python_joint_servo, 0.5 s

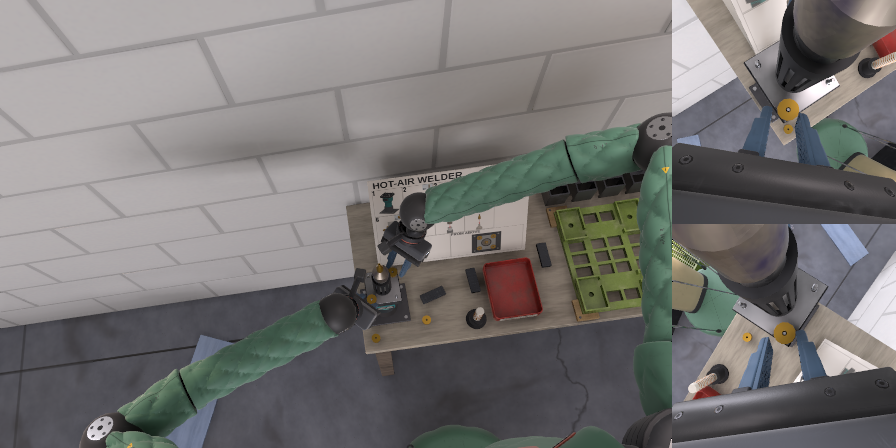R joints 87 34 -117 107 102 -48 -60, 632 -13 213, -23 36 -90, 84 54 0, 29. L joints 62 51 -95 127 48 -57 27, 573 88 212, 23 -37 -90, -84 -54 0, 29. Torso joints 890. Camera 209 124 1621, 39 -2 -92, -32 -94 -11
right.servo_j([1.515, 0.585, -2.043, 1.873, 1.775, -0.830, -1.040])
right.gripper.move(0.029)
left.servo_j([1.090, 0.886, -1.655, 2.221, 0.842, -0.994, 0.470])
left.gripper.move(0.029)
torso.move(0.890)

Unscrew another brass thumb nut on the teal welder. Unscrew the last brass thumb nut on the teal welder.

right.servo_j([1.517, 0.566, -2.048, 1.859, 1.786, -0.828, -1.042])
right.gripper.move(0.028)
left.servo_j([1.082, 0.873, -1.651, 2.226, 0.828, -1.009, 0.487])
left.gripper.move(0.028)
torso.move(0.891)
